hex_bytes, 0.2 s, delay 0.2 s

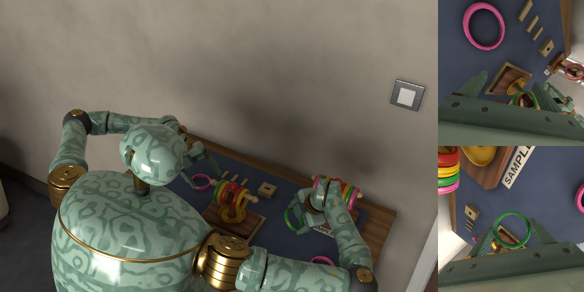R 277 1140 1119, -27 88 40, 28 47 -84, 75. L -8 1131 1290, 58 79 -22, 80 -60 -4, 96. Base. Camera 2085, 2 61 79, 100 -3 0

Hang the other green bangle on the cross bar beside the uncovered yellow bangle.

6E97B380397A6709C65CD8C278B7F798E913A62210800800800
